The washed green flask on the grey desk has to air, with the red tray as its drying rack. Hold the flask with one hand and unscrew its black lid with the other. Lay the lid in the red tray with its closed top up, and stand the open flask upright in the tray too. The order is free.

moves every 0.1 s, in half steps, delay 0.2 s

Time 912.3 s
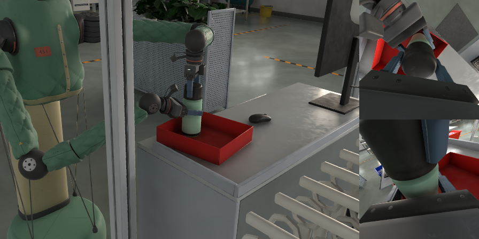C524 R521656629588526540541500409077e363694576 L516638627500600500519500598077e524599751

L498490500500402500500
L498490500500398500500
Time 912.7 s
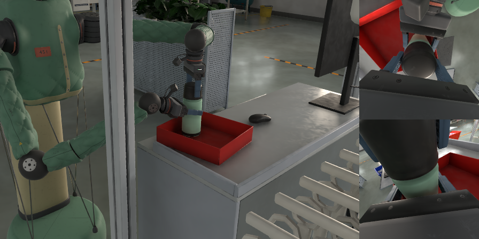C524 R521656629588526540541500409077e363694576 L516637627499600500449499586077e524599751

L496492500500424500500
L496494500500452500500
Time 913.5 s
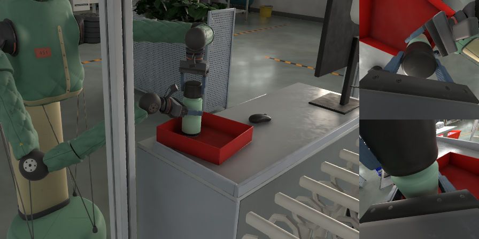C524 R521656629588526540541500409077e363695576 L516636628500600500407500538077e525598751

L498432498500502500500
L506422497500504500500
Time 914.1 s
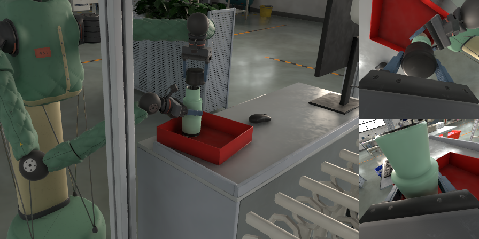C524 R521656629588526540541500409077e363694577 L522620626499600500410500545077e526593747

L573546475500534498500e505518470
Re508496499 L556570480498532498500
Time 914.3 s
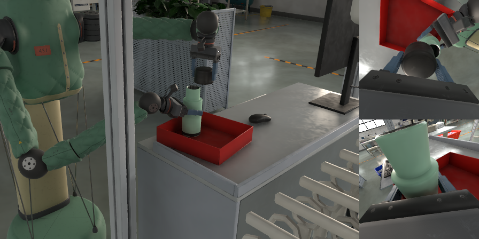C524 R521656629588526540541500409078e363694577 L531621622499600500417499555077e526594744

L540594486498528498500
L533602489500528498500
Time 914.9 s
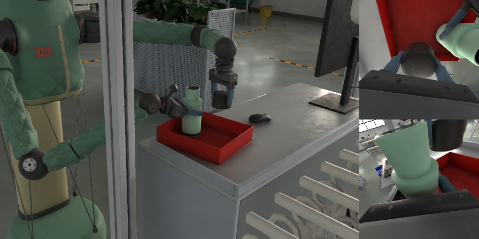C524 R521656629588526540541500409077e363695577 L546649617500600500438500579077e526603741

L500578500500512498500
L498552500500508498500
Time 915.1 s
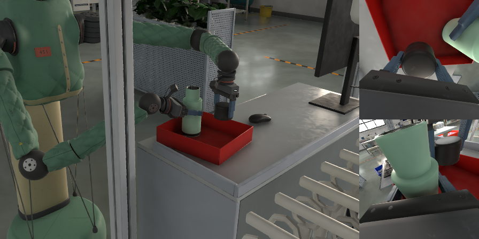C524 R521656629588526540541500409077e363695577 L548661617500600500445500583077e525607741

L496526500500504500500
hold
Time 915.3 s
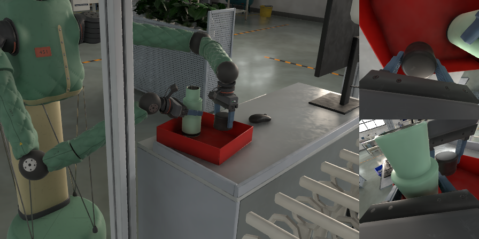C524 R521656629588526540541500409077e363695577 L548669617500600500448500586077e525609741

hold
hold
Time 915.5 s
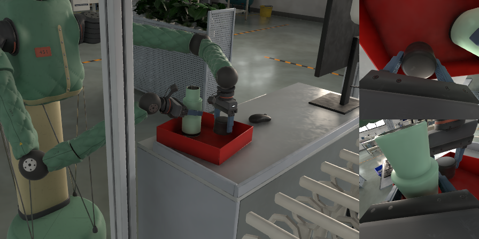C524 R521656629588526540541500409077e363695577 L548671617500600500449500586077e525610741

L498504502
L498514502
L498526500
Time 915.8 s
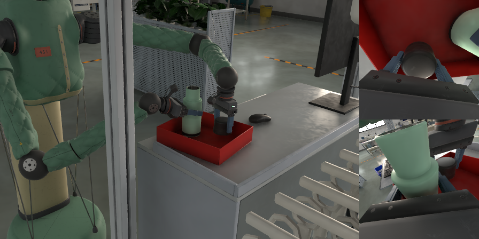C524 R521656629588526540541500409077e363695577 L548671617500600500449500586077e525610741

L496532500
L496528500
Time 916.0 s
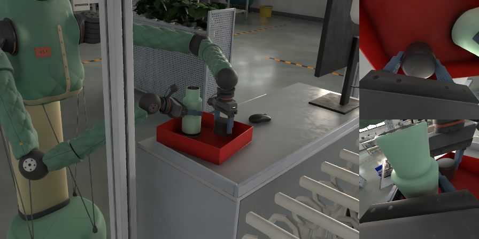C524 R521656629588526540541500409077e363695577 L548674617500600500449500586077e525611740

L498518500
L498508500
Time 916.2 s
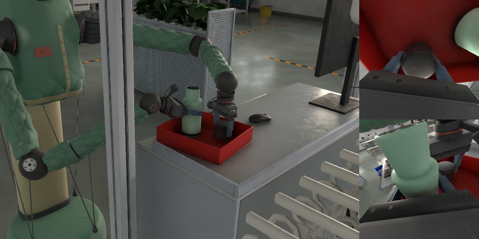C524 R521656629588526540541500409077e363695577 L548678617500600500449500586077e525613740

hold
L496500502
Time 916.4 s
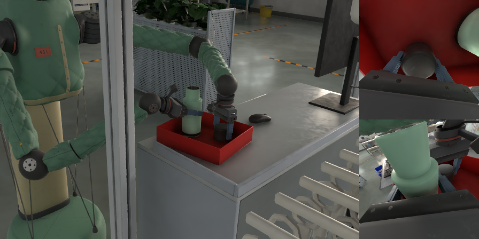C524 R521656629588526540541500409077e363695577 L548679617500600500449500586077e525613740

hold
R496496500500500500533 L496500502500500500521
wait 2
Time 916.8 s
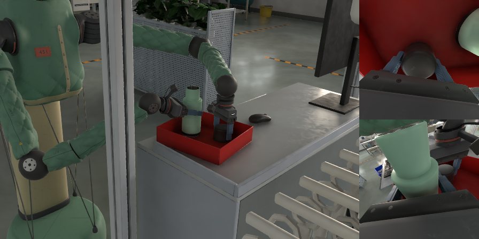C524 R521656629588526540541500409077e363695577 L548679617500600500449500586077e525613740

hold
R498496502
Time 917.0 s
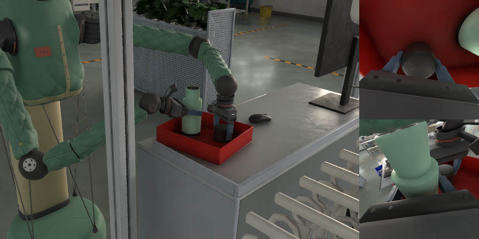C524 R521656629588526540541500409077e363695576 L548680617500600500449499586098e525613740

hold
hold
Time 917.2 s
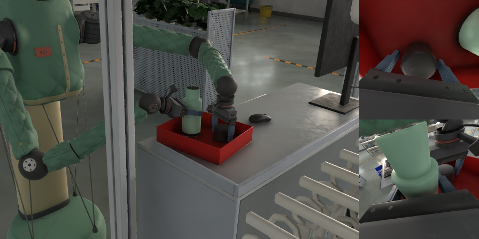C524 R521656629588526540541500409077e363695576 L548680617500600500449500586098e525613740

hold
R494496499 L498494500
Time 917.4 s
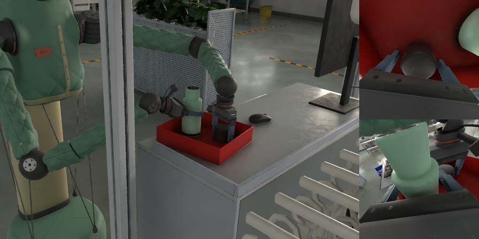C524 R521656630588526540541500409110e363695577 L548680617500600500449500586098e525613740

R484492494 L498484500
R471486487 L496468500
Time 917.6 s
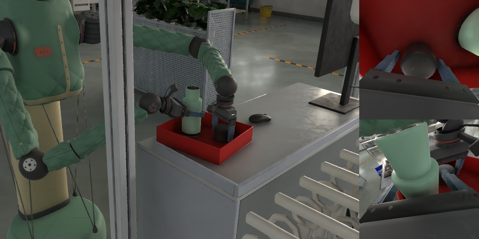C524 R521656630588526540541500409110e363695577 L548680617500600500449500586098e525613740

R450480479 L496446500498500498500
R431474471 L498426500
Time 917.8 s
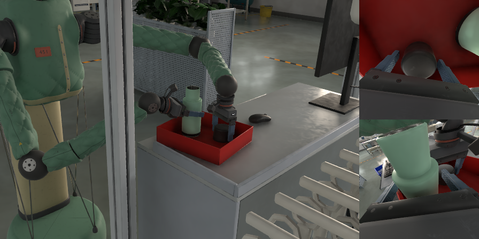C524 R520655629588526540541500409110e361695575 L548678617500600500449499586098e525612740

R423468468498500502500 L504410498495500491500
R419464466497500506500 L511402495489500487500e503468506
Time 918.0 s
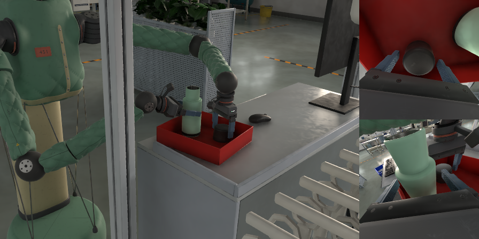C524 R514653626588526539541500409110e356696572 L548673617500600500449501586098e525610741

R421456470495498514500 L515402493482500480500e503466514
R420452474490498523500 L519400494479500474500
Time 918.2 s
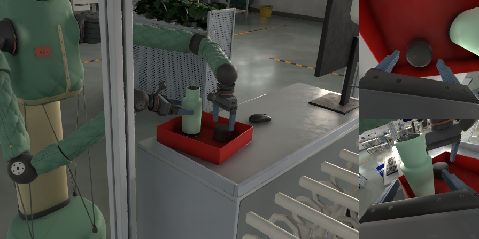C524 R506650623588527539541500409110e351695568 L549663616504600497449504586098e525606743

R426450478487500529500 L521404494479500474500
R430448477485500531500 L521404492480500476500
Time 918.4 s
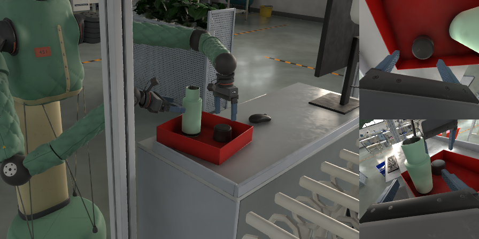C524 R498646619586533539541500409110e349692561 L551653616512599490450514585098e525603747

R444458482487500525500 L515426495484500480500
R463472488492500517500 L507450495489500487500
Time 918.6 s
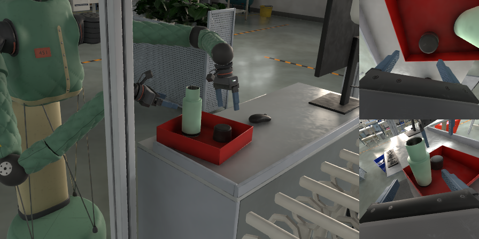C524 R490641617582544537541500409110e350686554 L554643615521596483452526584098e525600749

R480484496 L502472498495500493500
hold
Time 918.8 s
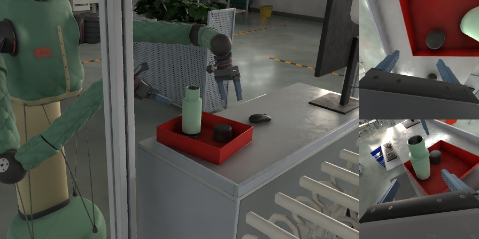C524 R485637615578552535541500409110e351681551 L555636614527594478454533582098e525599751

hold
hold
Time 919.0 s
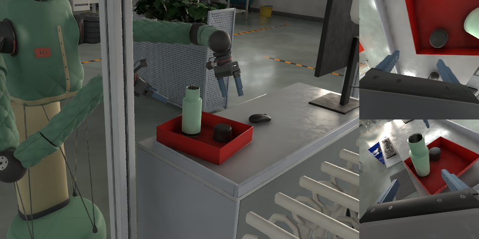C524 R483636615577554534541500409110e351681550 L555634614529593476454535582098e525599751

R496496500
hold
hold
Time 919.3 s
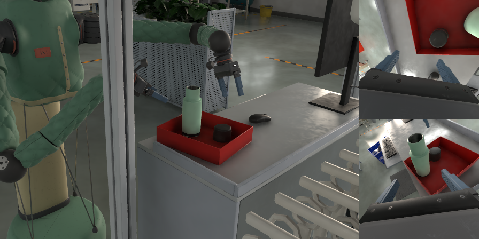C524 R484636615577554534541500409110e351680550 L556634614529593476454535582098e525599751

hold
hold
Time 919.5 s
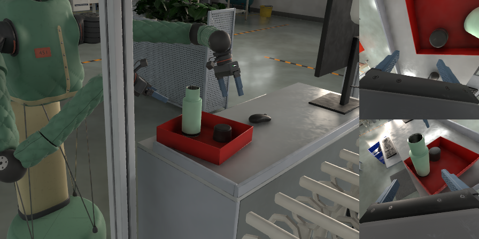C524 R484636615577554534541500409110e351680550 L555634614529593476454535582098e525599751

hold
hold
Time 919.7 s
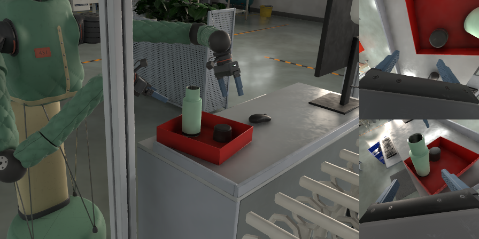C524 R484636615577554534541500409110e351680550 L555634614529593476454535582098e525599751

hold
hold
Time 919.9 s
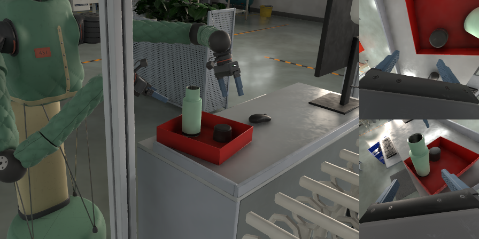C524 R484636615577554534541500409110e351680550 L555634614529593476454535582098e525599751

hold
hold
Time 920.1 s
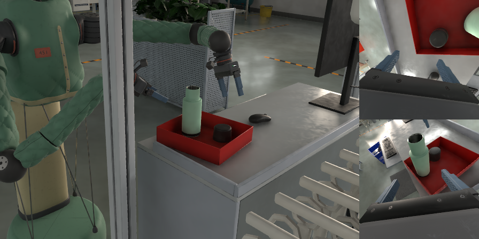C524 R484636615577554534541500409110e351680550 L555634614529593476454535582098e525599751

done
